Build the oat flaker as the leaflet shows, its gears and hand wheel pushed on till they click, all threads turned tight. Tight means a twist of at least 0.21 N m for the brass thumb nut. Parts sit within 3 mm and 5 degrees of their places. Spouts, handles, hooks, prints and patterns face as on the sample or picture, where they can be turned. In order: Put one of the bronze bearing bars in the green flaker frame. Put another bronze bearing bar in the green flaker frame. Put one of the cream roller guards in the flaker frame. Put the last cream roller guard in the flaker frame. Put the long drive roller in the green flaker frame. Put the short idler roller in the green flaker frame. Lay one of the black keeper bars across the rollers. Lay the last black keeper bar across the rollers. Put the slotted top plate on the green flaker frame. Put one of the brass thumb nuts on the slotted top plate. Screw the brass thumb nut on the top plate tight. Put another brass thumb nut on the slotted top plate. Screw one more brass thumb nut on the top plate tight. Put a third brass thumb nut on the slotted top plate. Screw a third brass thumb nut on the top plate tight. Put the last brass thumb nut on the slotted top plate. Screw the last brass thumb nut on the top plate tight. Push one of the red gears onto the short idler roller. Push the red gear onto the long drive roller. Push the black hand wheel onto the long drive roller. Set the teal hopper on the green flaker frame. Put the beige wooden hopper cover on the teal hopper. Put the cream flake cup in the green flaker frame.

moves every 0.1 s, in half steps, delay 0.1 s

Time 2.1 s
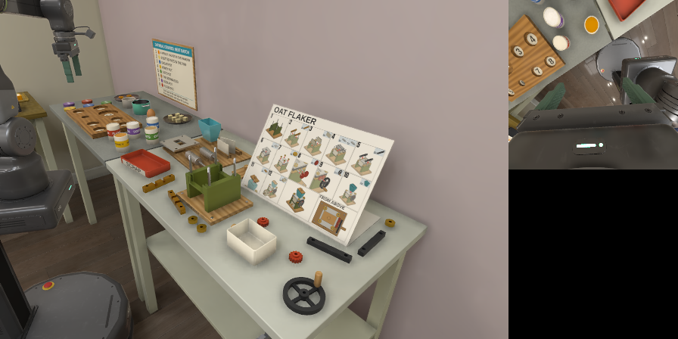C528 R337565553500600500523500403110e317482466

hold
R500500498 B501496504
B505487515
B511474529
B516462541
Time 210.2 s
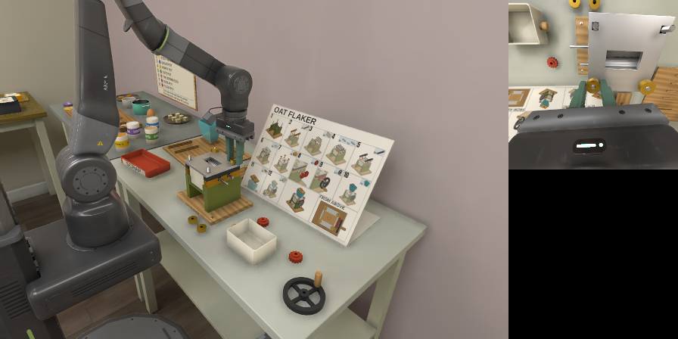C528 R489603462500600500427500568026e422485436

R500498498500450500510
R500498498500404500508
R500498498500388500500
R500498498500386500500
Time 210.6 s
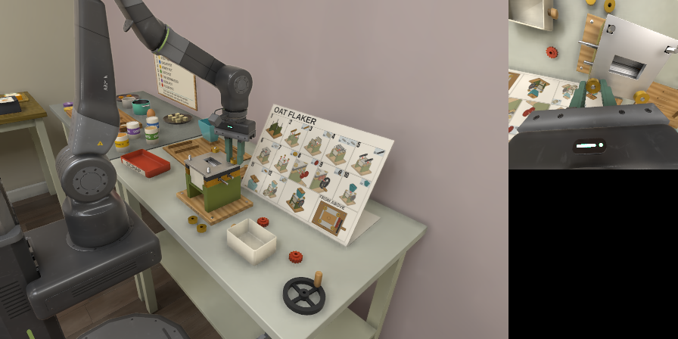C528 R489603462500600500404500529026e422485437

R500498498500384500500
R500498498500384500500
R498500500500386500500
R498500500500388500500
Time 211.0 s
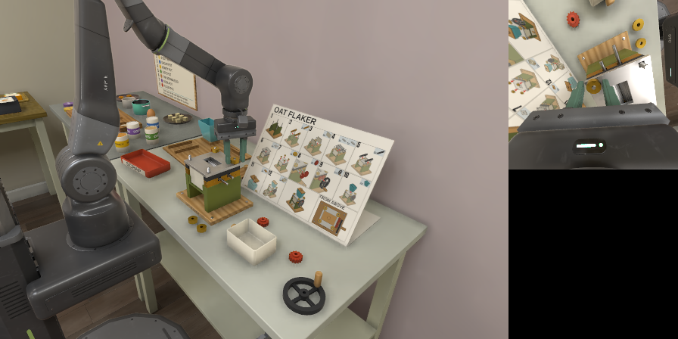C528 R489603462500600500416500445034e422485436

R498500500500388500500
R498498500500388500500
R498498500500388500500
R500500500500388500500
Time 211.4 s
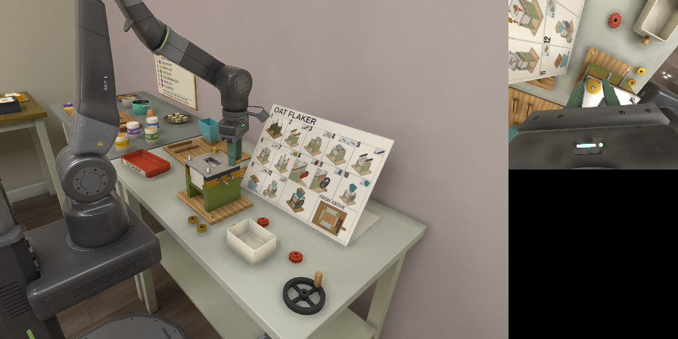C528 R489603462500600500487500401034e422485436

R500500500500388500500
R498498498500388500500
R498498498500388500500
R498500500500388500500
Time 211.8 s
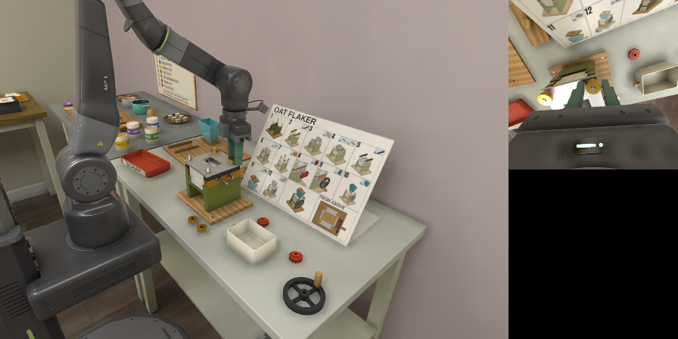C528 R489603462500600500566500425034e422485436

R500500500500388500500
R500500500500388500500
R498498500500388500500
R498498500500388500500
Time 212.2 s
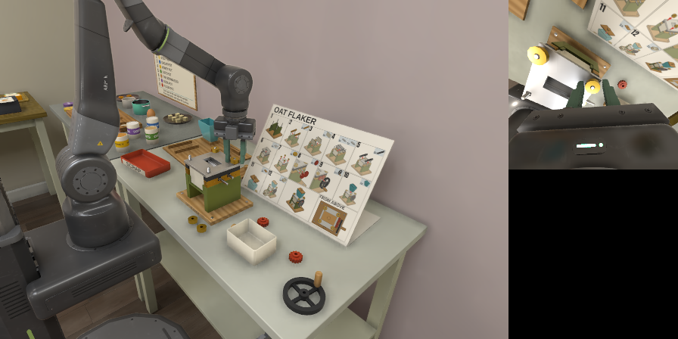C528 R489603462500600500600500501034e422485436

R498500500500388500500
R498500500500388500500
R498498498500388500500
R500498498502404500487
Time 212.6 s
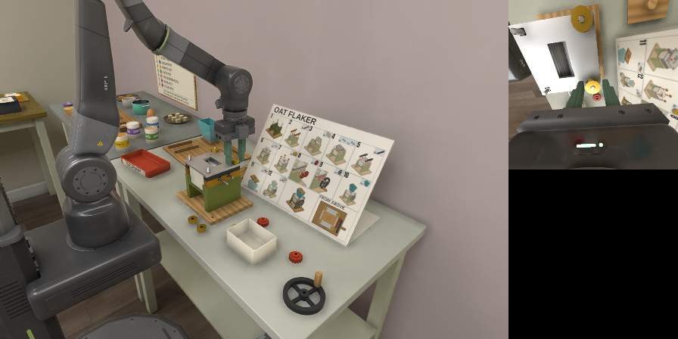C528 R489603462500600500564500577034e422485436

R500500500502484500500
R498500500500570500500
R498500500500608500500
R500498500500606498500
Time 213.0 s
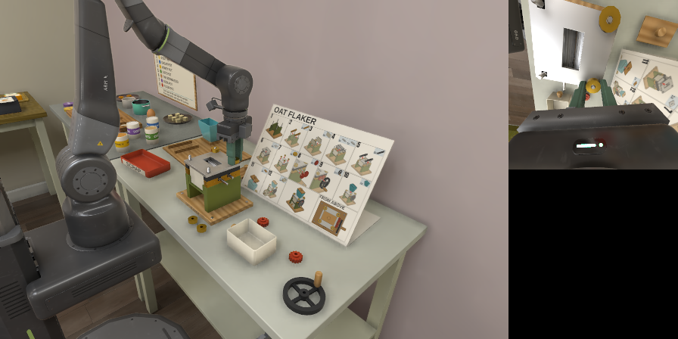C528 R489603462500600500570500572026e422485436

R500498500500566500491
R500498502500522500500
hold
R500498502500500500504
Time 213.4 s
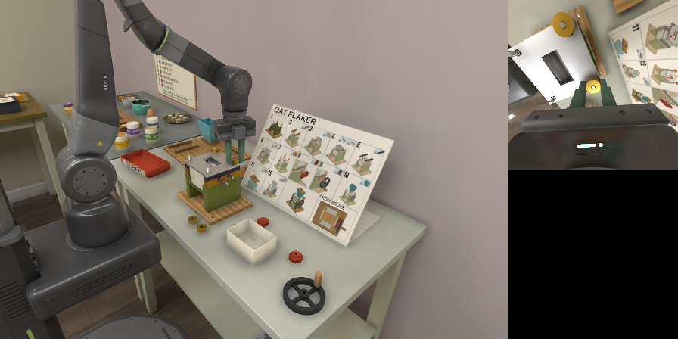C528 R489603462500600500592500538025e422485436

hold
R500498502500504500500
R500498502500526500500
R500498502500550500500
R500498502500562500500
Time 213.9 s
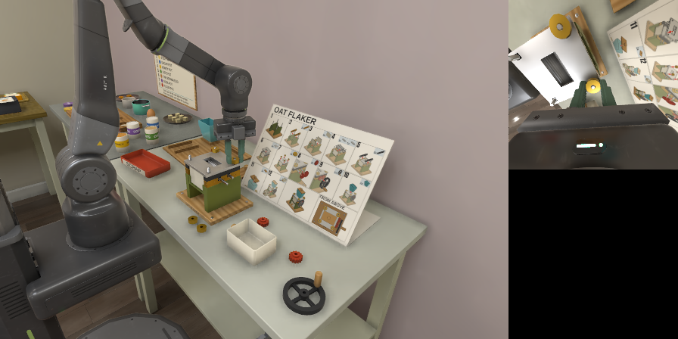C528 R489603462500600500597500524025e422485436

R500498502500564500500
R500498502500564500500
R500498502500566500500
R500498502500566500500
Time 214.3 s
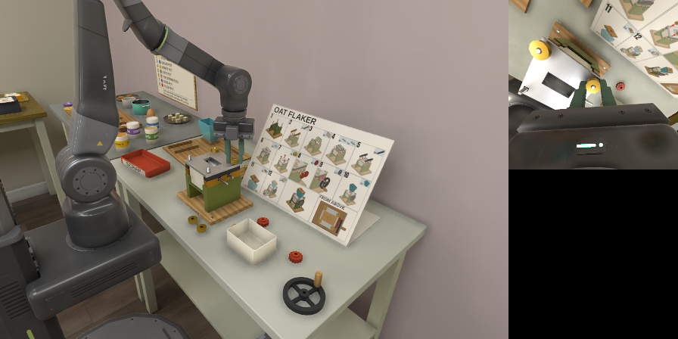C528 R489603462500600500597500476025e422485436

R500498502500564500500
R502498502500564500500
R502498500500564500500
R502498500500564500500
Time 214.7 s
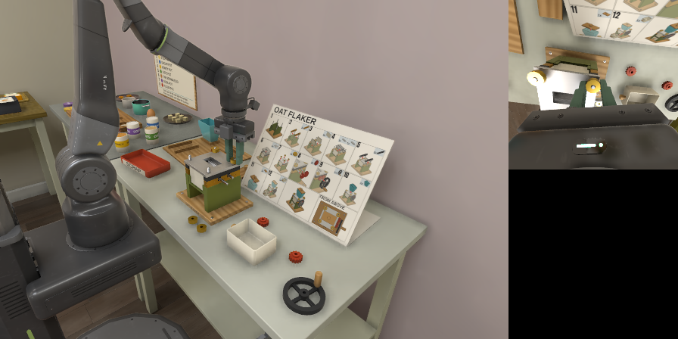C528 R489603462500600500574500432025e422485436

R502498500500564500500
R502498500500566500500
R502498500500564500500
R500500500500498500500
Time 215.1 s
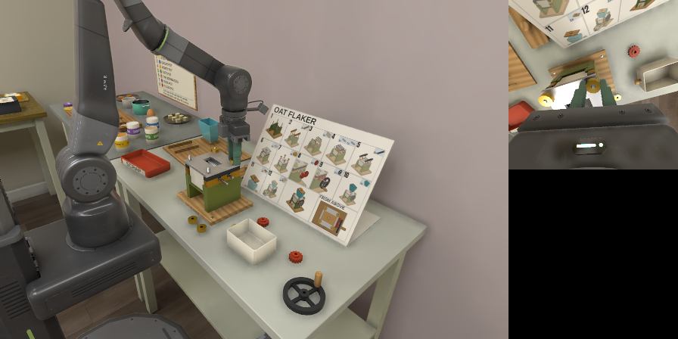C528 R489603462500600500534500406026e422485437

hold
hold
hold
hold
R498500498500520500500
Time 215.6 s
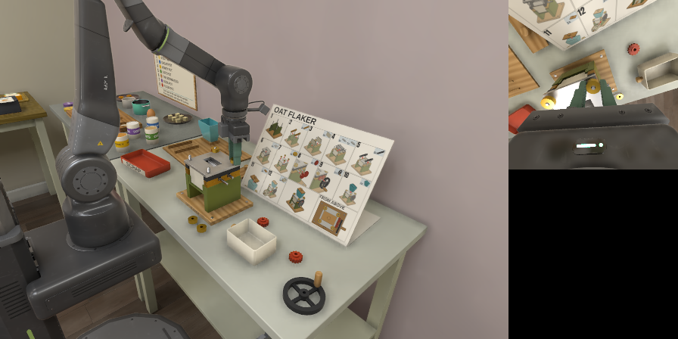C528 R489603462500600500539500408025e422485437

R498500498500542500500
R498500498500552500500
R498500500500550500490
R500500500500532500500
